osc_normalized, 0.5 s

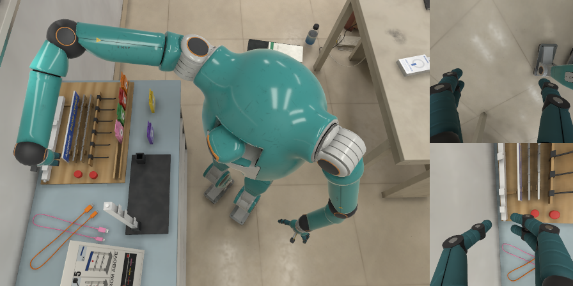R 511 -481 969, 4 -46 -89, -59 71 -39, 32, tips 0 -25 146, 12 24 146, -12 24 147. L 29 364 351, 0 0 -100, 2 -100 0, 126, tips 0 75 145, 12 -74 147, -12 -74 147. Base. Camera 456 157 1916, -33 -23 -92, -62 79 3

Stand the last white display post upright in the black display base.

[0.079, -0.049, -0.177, 0.000, 0.000, 0.000, 0.65, 0.000, 0.031, -0.010, 0.000, -0.016, -0.003, 0.000, -0.019, -0.003, 0.000, 0.000, 0.000, 0.000, 0.000, 0.000, -1.00, 0.000, 0.000, 0.000, 0.000, 0.000, 0.000, 0.000, 0.000, 0.000, 0.000, 0.000, 0.000]
